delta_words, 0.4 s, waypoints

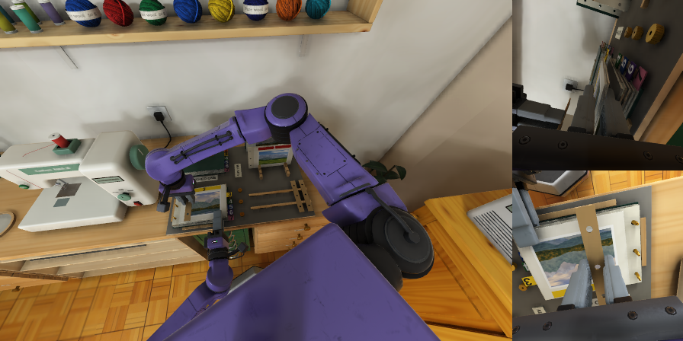R -244 560 278, 0 100 0, -99 0 -13, 20. L -141 615 243, -14 0 99, 9 100 1, 14. Base. Head -31 54. Camera 1425, 0 81 59, 100 0 0

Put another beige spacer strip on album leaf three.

R close 8 L right 41 near 6 tipaway 0 close 1 B500500500
